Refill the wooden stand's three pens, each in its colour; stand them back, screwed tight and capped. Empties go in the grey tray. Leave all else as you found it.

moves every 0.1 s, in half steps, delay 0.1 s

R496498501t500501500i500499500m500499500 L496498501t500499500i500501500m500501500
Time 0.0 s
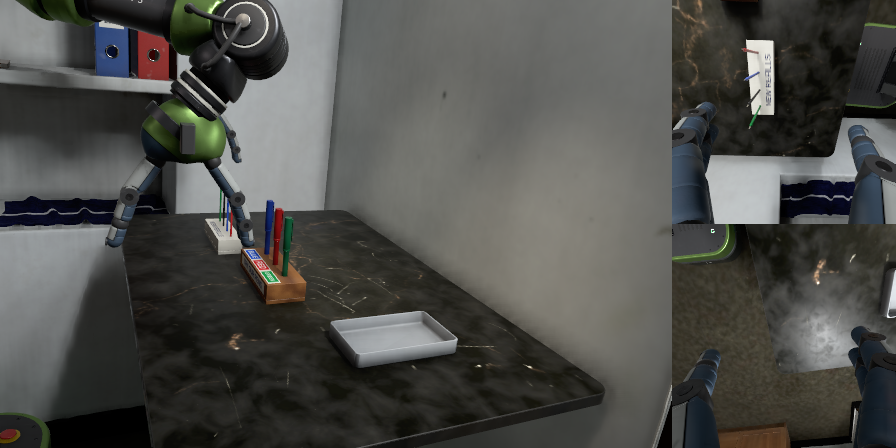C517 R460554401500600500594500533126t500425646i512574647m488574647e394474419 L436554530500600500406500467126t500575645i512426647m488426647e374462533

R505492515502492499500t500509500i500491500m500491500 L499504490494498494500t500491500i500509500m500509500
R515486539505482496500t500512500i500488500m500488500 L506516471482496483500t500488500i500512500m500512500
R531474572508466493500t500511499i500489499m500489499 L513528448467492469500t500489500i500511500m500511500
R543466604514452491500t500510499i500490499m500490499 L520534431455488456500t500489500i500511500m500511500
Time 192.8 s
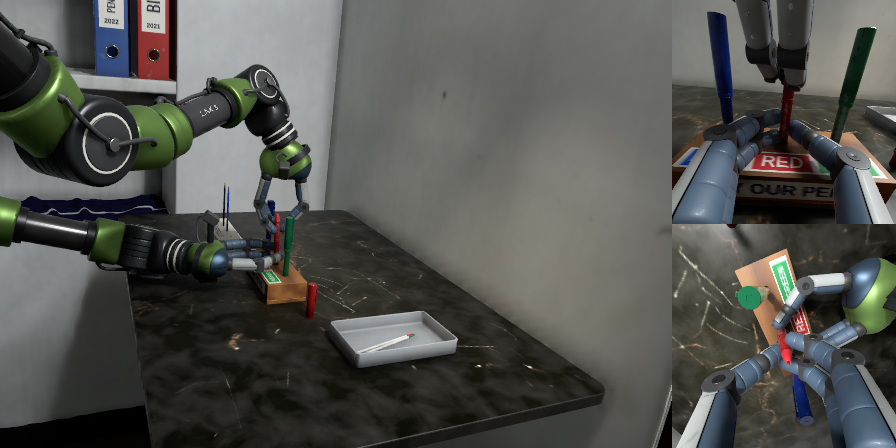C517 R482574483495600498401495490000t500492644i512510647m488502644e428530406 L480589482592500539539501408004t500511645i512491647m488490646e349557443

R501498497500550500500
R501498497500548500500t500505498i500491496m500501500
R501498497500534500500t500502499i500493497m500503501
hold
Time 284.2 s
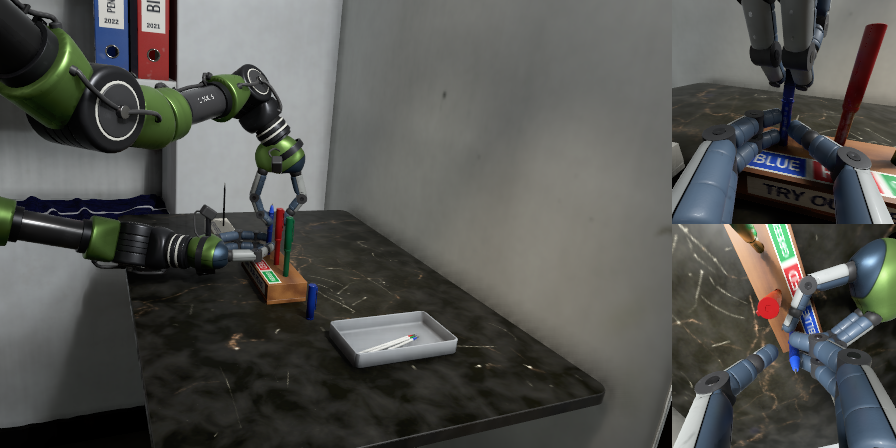C517 R480574495500600500401500489012t500486646i512514647m488515647e428521414 L475589494584500554554501416004t500511644i512490646m488490646e348556442

R462498499 Lt500487495i500514494
R466498479
R489500464
R509500462
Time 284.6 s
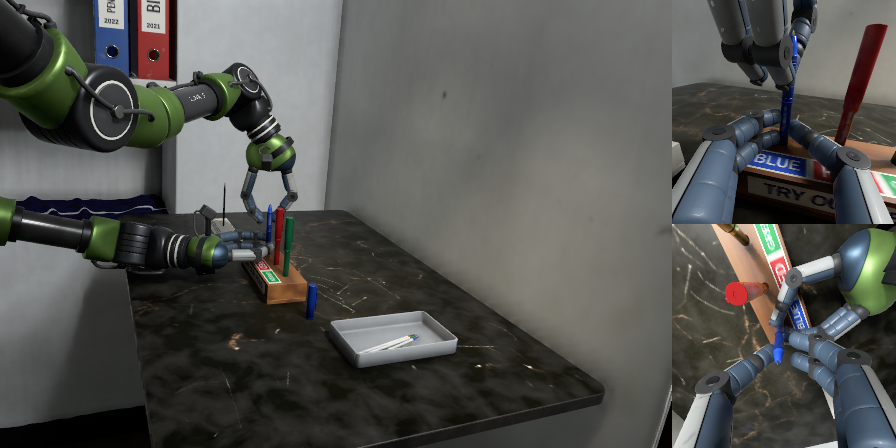C517 R475574496500600500401500489011t500485646i512514647m488513647e426522414 L475589494584500554554501416004t500512645i512491646m488490646e348556442

R528500474
R536500495
R529498520
R513498534
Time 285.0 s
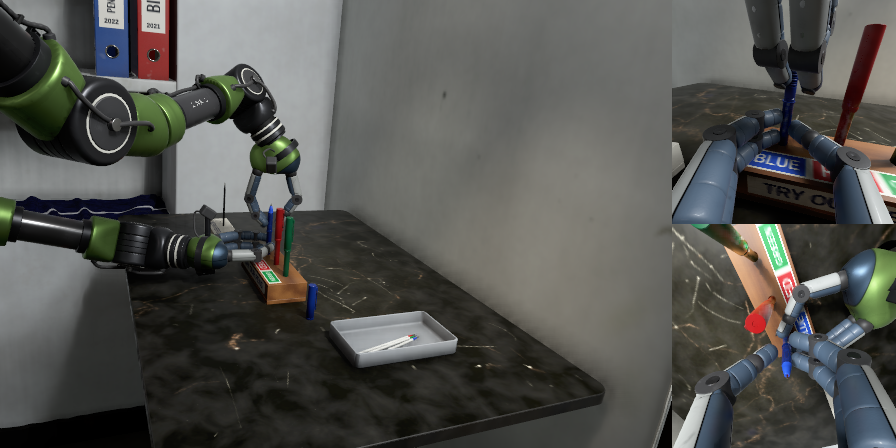C517 R478574493500600500401500489011t500485646i512514647m488514647e426525411 L475589494584500554554501416004t500512645i512491646m488490646e348556442

R489498533
R469498520
R462498499
R467498481
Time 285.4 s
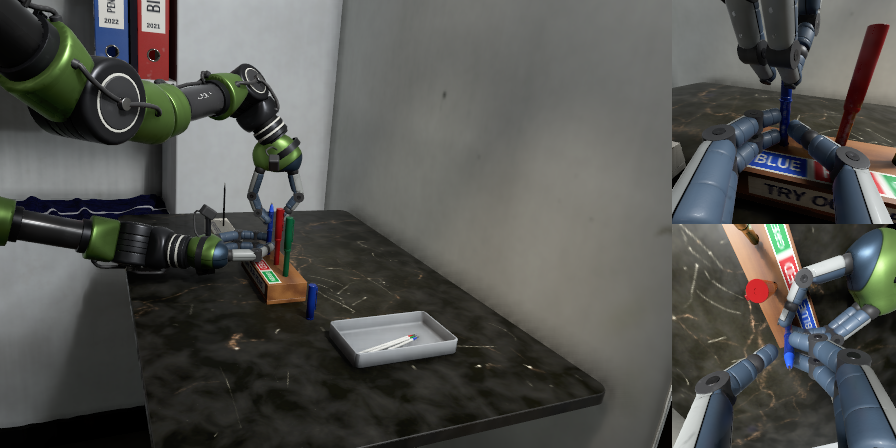C517 R477574497500600500401500489011t500485646i512514647m488513647e427519416 L475589494584500554554501416004t500511645i512490647m488491646e348556442

R491500478
R512500486
R519500494498494501500
R513502500497486503500t500501499
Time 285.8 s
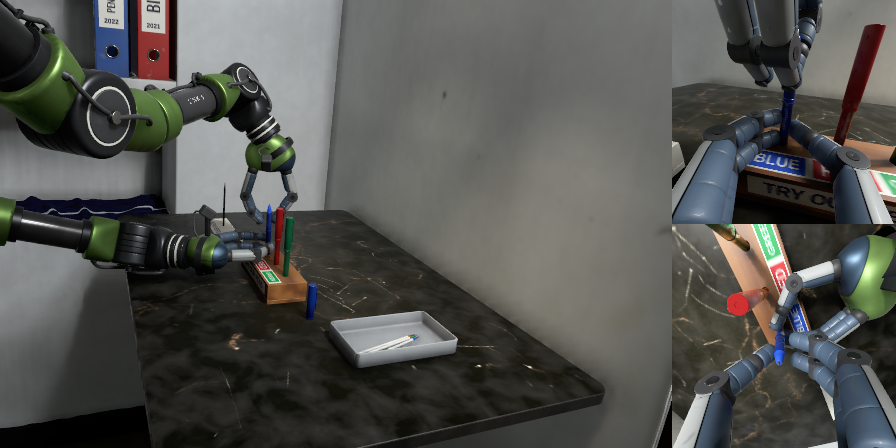C517 R476574495500600500401500489011t500485646i512514647m488513647e425523413 L475589494584500554554501416004t500512645i512491646m488490646e348556442

R505500503497476505500
R499500503496468508500
R497500503496462508500
R497502503494462508500
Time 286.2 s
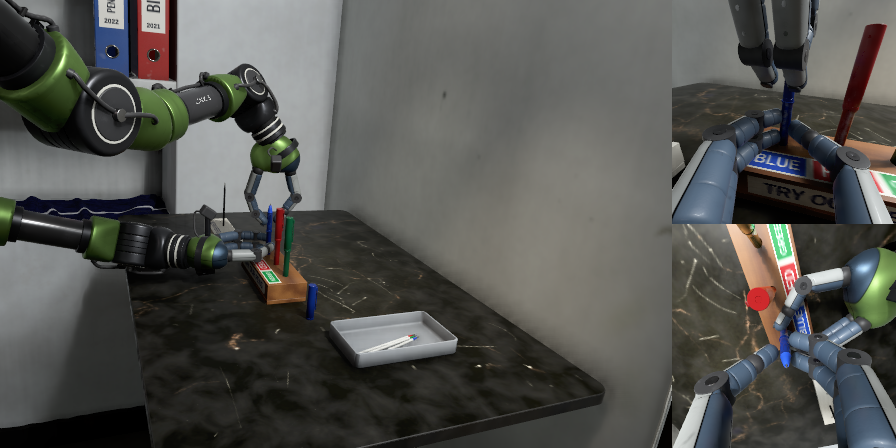C517 R477574495498600498403497477010t500486645i512514647m488513647e427522413 L475589494584500554554501416004t500512645i512491646m488490646e348556442

R497502503495466506500
R499500503497474505500
hold
R500498500499492503500
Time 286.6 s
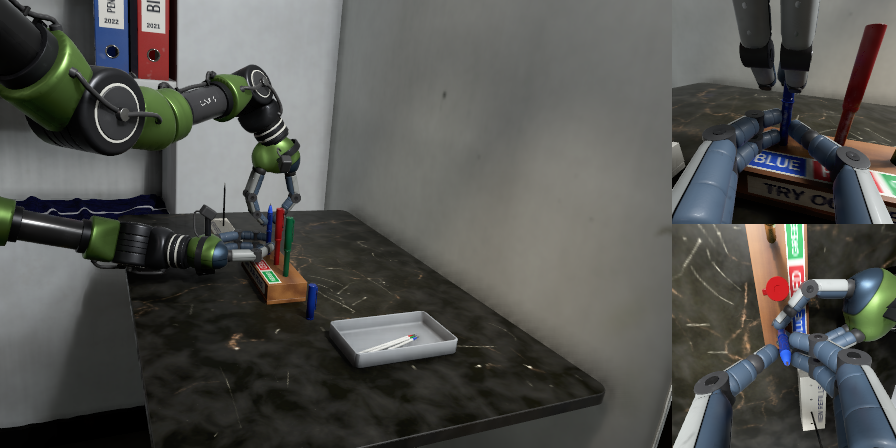C517 R476575496495600495408493460010t500486645i512514647m488513647e428522413 L475589494584500554554501416004t500512645i512491646m488490646e348556442

hold
hold
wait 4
R497502499
hold
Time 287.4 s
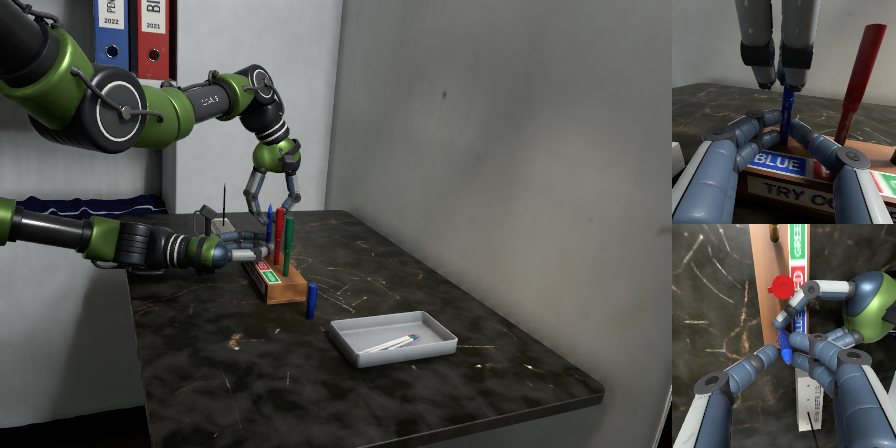C517 R476575496494600494409492458010t500486645i512514647m488513647e428521413 L475589494584500554554501416004t500512645i512491646m488490646e348556442

hold
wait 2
R499496496502498499500
R498494494504498499500
R498492494
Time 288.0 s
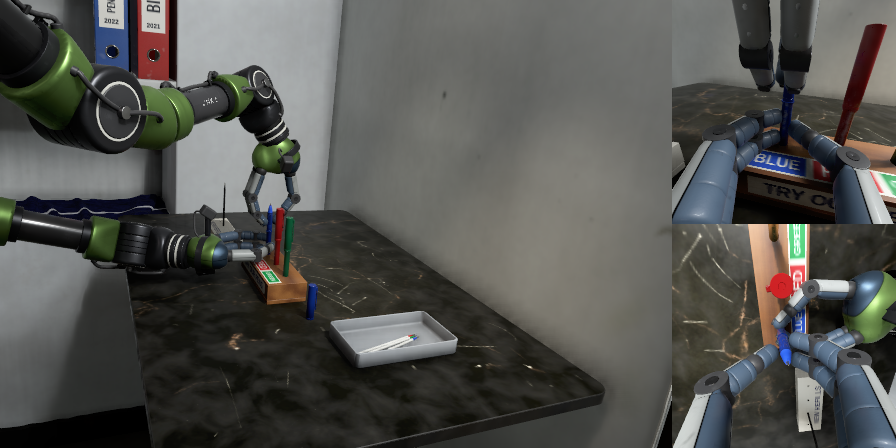C517 R476575496494600494410492458010t500486645i512514647m488513647e428522413 L475589494584500554554501416004t500512645i512491646m488490646e348556442

R499494496504500499500
hold
hold
hold
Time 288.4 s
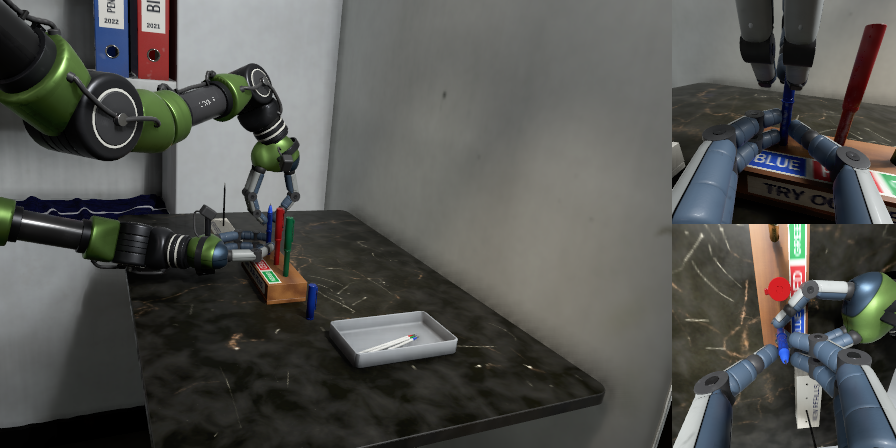C517 R476574496495600496410494458010t500486645i512514647m488513647e428523412 L475589494584500554554501416004t500512645i512491646m488490646e348556442

Rt500503501i500496500m500496500
Rt500504501i500495500m500495500
Rt500505500i500495500m500495500
Rt500506500i500495500m500494500
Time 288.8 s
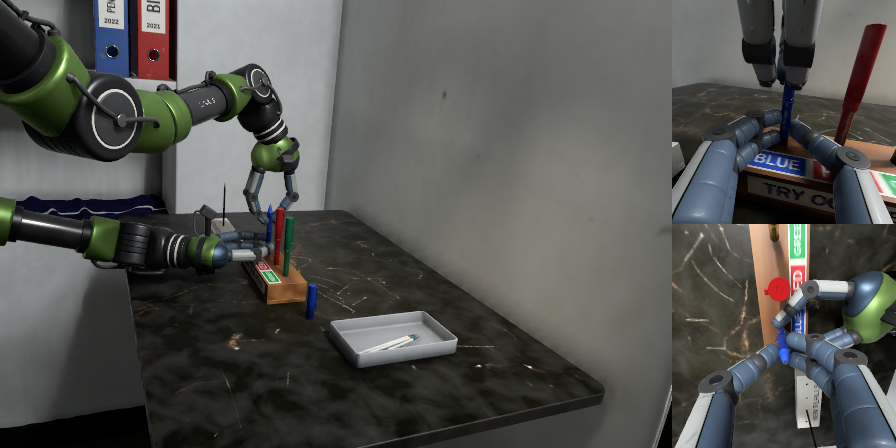C517 R476574496495600496410494458005t500488646i512511647m488510647e428524412 L475589494584500554554501416004t500512645i512491646m488490646e348556442

Rt500502499i500498499m500499499
Rt500506497i500495497m500497498
Rt500509495i500491496m500495497
Rt500512494i500489495m500493497
R499498498500502500500m500495498
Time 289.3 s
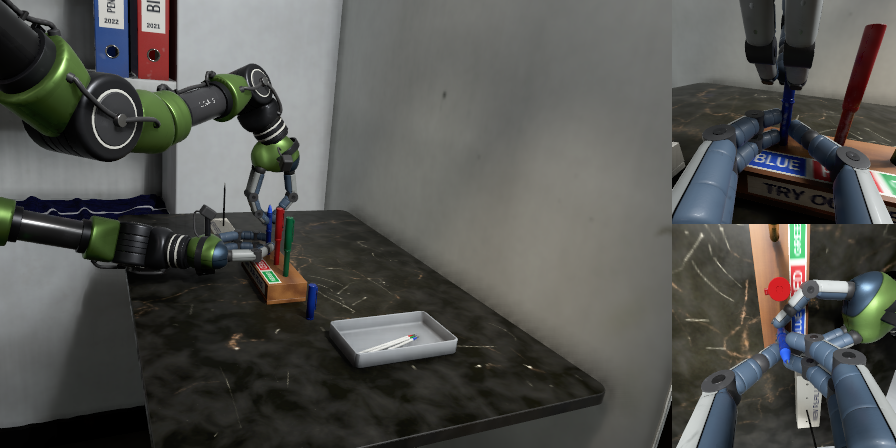C517 R476574496495600496410494458000t500491645i512510647m488505645e428524412 L475589494584500554554501416004t500512645i512491646m488490646e348556442

R501498497500514500500t500509496
R501498497500528500500
R502498499500540500500i500488495 Lt500486493i500512494m500511495
R502498499500546500500
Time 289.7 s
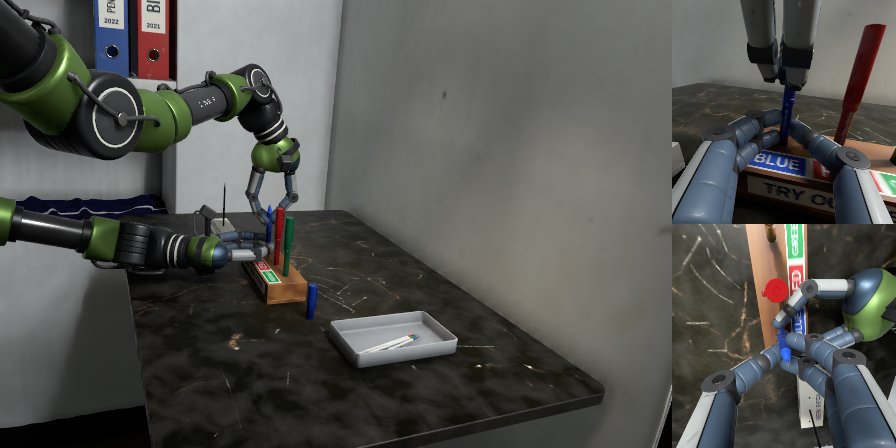C517 R476574496494600496406494465000t500492644i512510647m488502644e428522413 L475589494584500554554501416004t500512645i512491646m488490646e348556442

R502498499500548500500
R501498497500550500500t500505498i500491496m500501500
R503498497499550498500
R503498497499550498500
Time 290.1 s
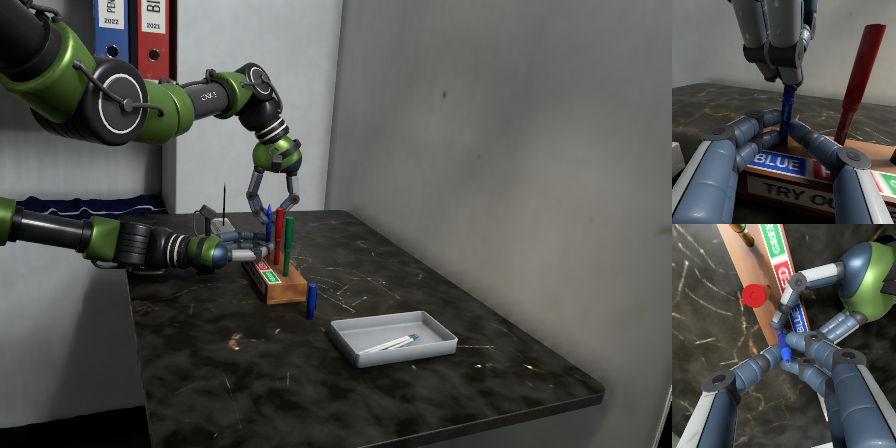C517 R476574496494600498401493487000t500492644i512510647m488502644e428519416 L475589494584500554554501416004t500511645i512491646m488490646e348556442

R503498497499548498500t500506498m500499500
R501498497500546500500
R501498497500534500500
hold
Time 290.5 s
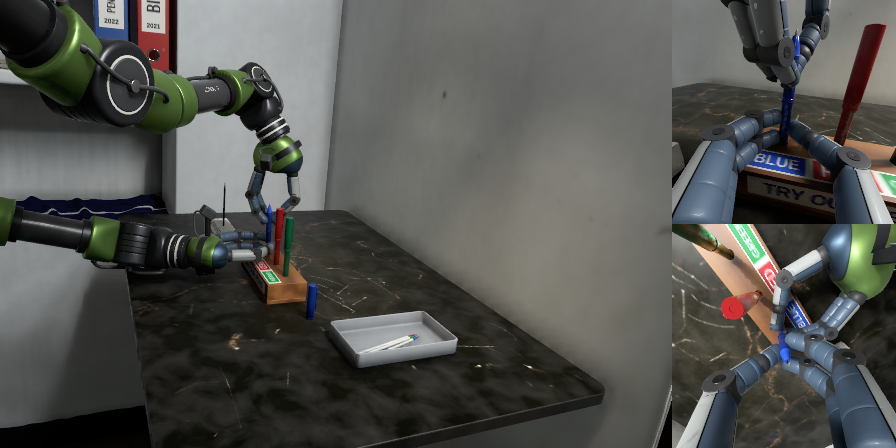C517 R477574496494600499401494513000t500492645i512510646m488503644e429513419 L475589494584500554554501416004t500511644i512490646m488490646e348556442

hold
hold
Ri500490496
Rt500507497i500489496m500498499
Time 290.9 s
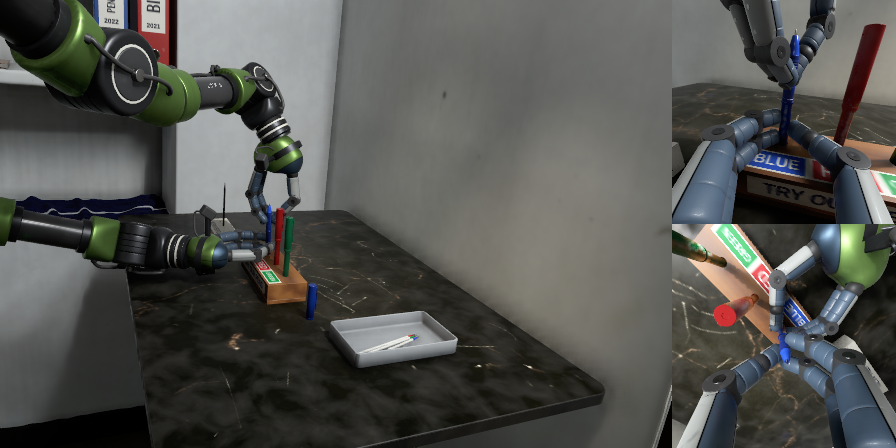C517 R477574496494600499403494522000t500492645i512510647m488502644e430511420 L475589494584500554554501416004t500511644i512490646m488490646e348556442

Rt500506498i500492497
Rt500502499i500497499m500499500
Rt500499500i500501500m500501500
Rt500498500i500502500m500503500
Rt500496500i500503500m500504500
Rt500496500i500504500m500505501
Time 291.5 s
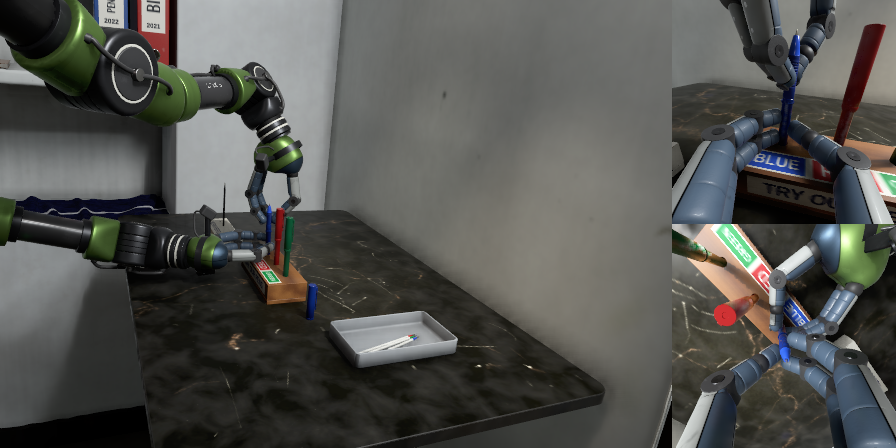C517 R477574496494600500403494522001t500490645i512512647m488504644e430511420 L475589494584500554554501416004t500511644i512490646m488490646e348556442

Rt500491500i500507499m500510501
Rt500493500i500504499m500510501
Ri500502500m500508502
Rm500505501
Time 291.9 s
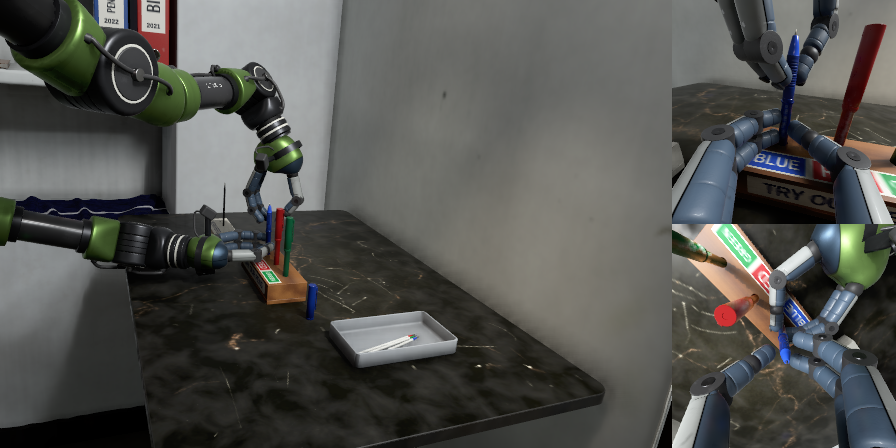C517 R477574496494600499403494522016t500482645i512517646m488514645e430511420 L475589494584500554554501416004t500511644i512490646m488490646e348556442

R499494498
R499472498
R499446498t500499500i500501500m500502500
R497416490501496502500
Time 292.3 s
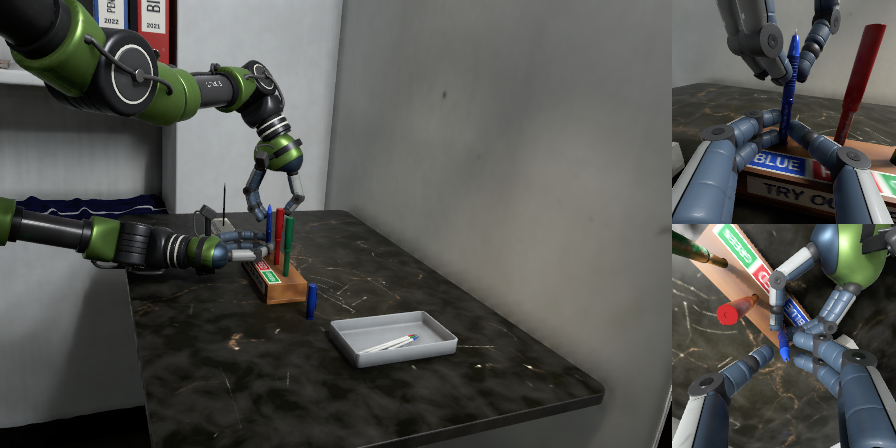C517 R477572496494600500403494522019t500481645i512518647m488517646e430511420 L475589494584500554554501416004t500511644i512490646m488490646e348556442

R495396477502490506500
R492384454501478510500i500501500
R490382434502466514500
R497398411502456518500
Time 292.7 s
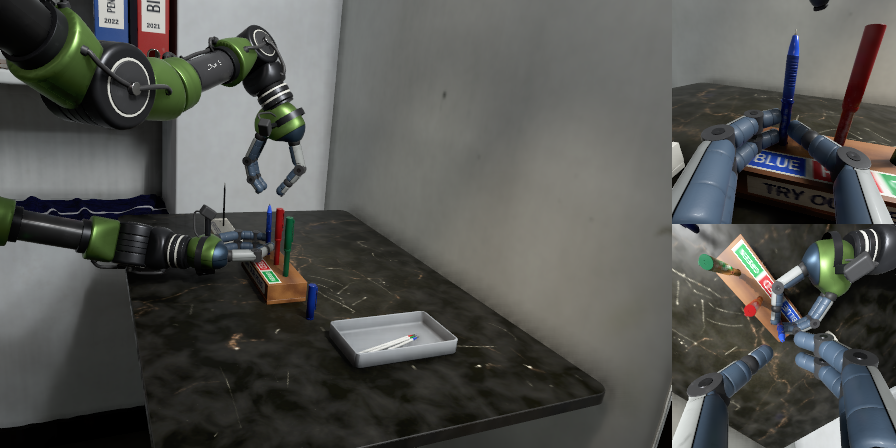C517 R476557492491600500402491515021t500480645i512519647m488518646e430515418 L475589494584500554554501416004t500511644i512490646m488490646e348556442

R507422395502452520500
R530472388502460512500
R545520389499474503500
R557564400498488494500
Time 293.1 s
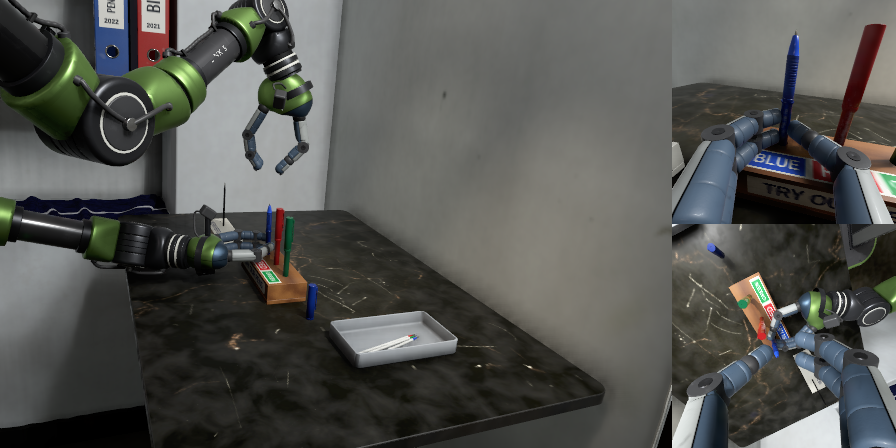C517 R477546477483599499402483492021t500480645i512519647m488518646e432524409 L475589494584500554554501416004t500511644i512490646m488490646e348556442

R562590411497496490500
R565604421497500490500
R566608424496500489500
R565610427496500489500
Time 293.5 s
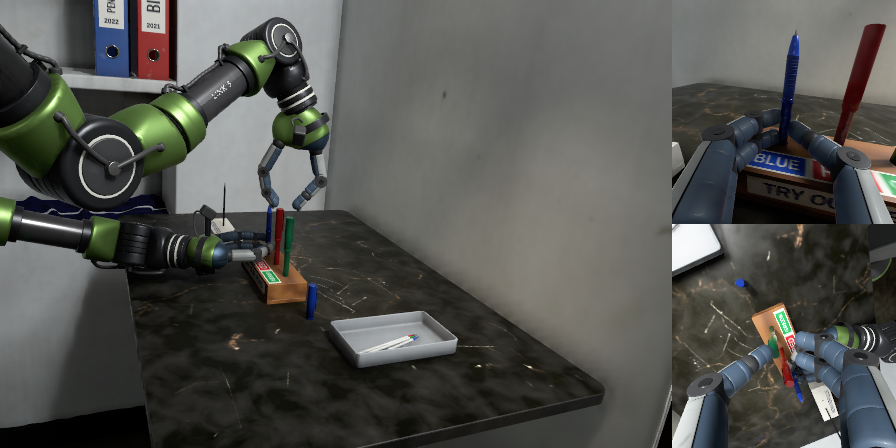C517 R487559463487599497401487490021t500480645i512519647m488518646e432534398 L475589494584500554554501416004t500511644i512490646m488490646e348556442

R564606429499500490500
R555592441499500490500
R542572453
R526546469 Lt500487495i500513495m500513495
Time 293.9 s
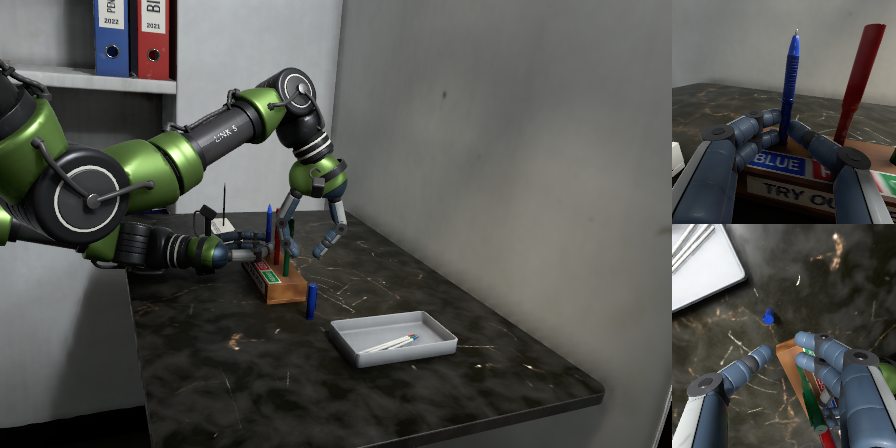C517 R496575453492600496401492490021t500480645i512519647m488518646e432541389 L475589494584500554554501416004t500511644i512490646m488490646e348556442

R514524483
hold
R501502497
hold
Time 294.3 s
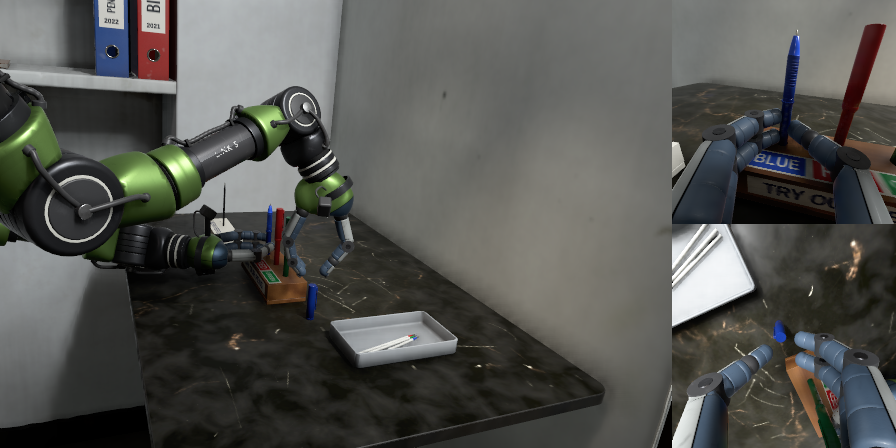C517 R499580450493600496401493490021t500480645i512519647m488518646e431542386 L475589494584500554554501416004t500511645i512491646m488490646e348556442

hold
R500518500499500498500
R502540499
R502560499
R502570499
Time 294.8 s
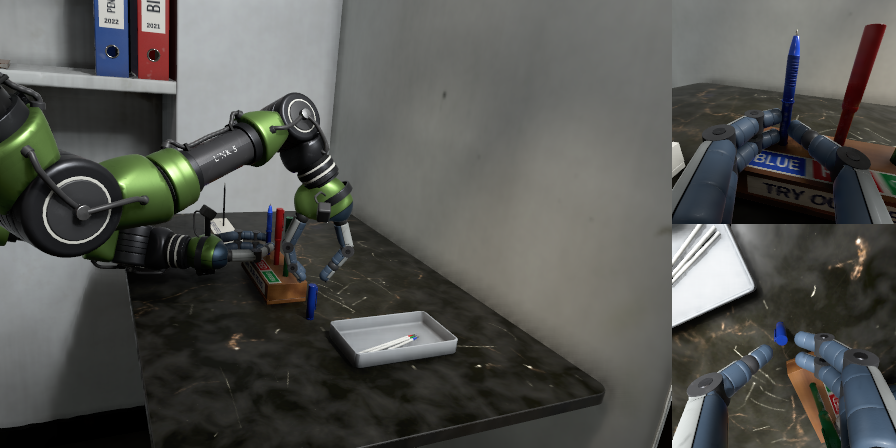C517 R499583450494600495401494490021t500480645i512519647m488518646e431543385 L475589494584500554554501416004t500511645i512491646m488490646e348556442

R500568500
R499564498
R499554498
R499544498
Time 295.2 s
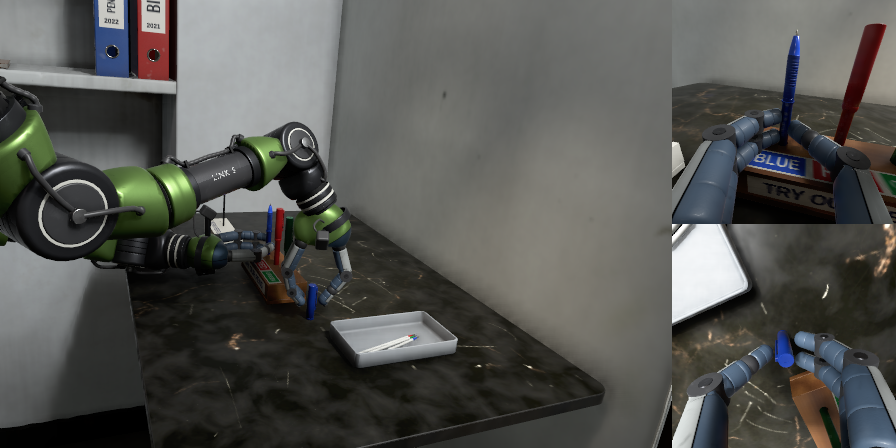C517 R499594450494600495401494490021t500480645i512519647m488518646e430543384 L475589494584500554554501416004t500511645i512491646m488490646e348556442

R499528498
hold
hold
Rt500499501
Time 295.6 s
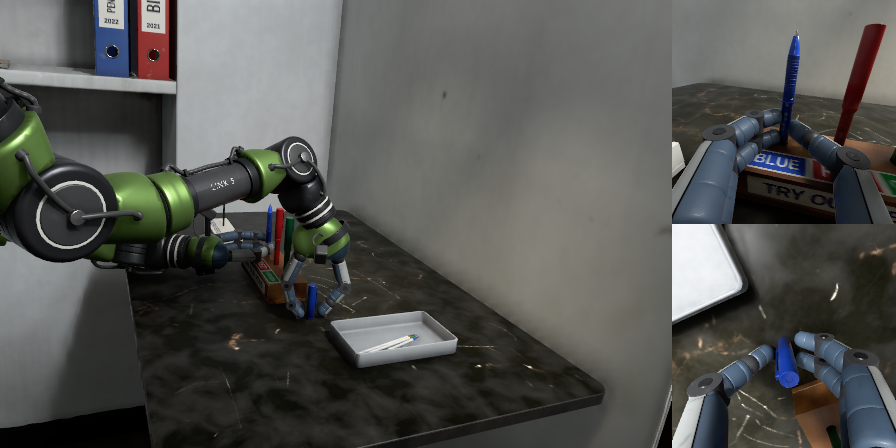C517 R500598450494600495401494490021t500481645i512519647m488518646e430544384 L475589494584500554554501416004t500511645i512491646m488490646e348556442

hold
Rt500503501i500495500m500496500
Rt500504501
Rt500504500i500495500m500496500
Rt500505500i500494500m500496500
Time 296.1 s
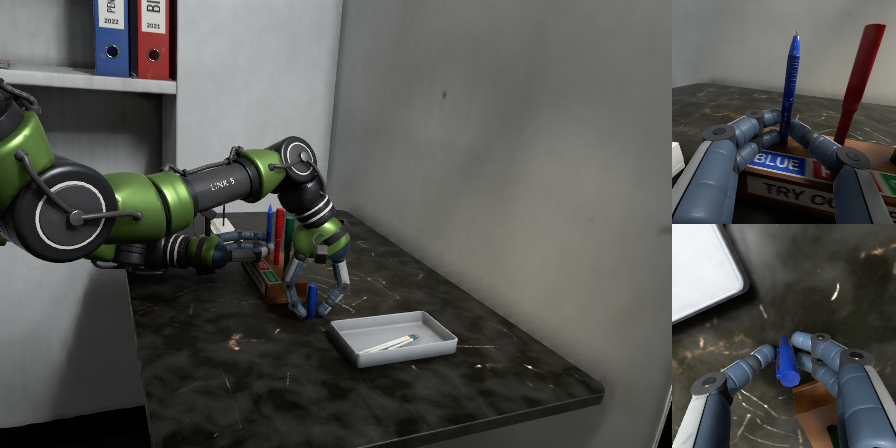C517 R500598450495600496401494490014t500484646i512515647m488515646e430544384 L475589494584500554554501416004t500511645i512491646m488490646e348556442

Rt500505500i500494500m500496500
Rt500505500i500494500m500496500
Rt500499500i500499499m500496500
Rt500499500m500496500
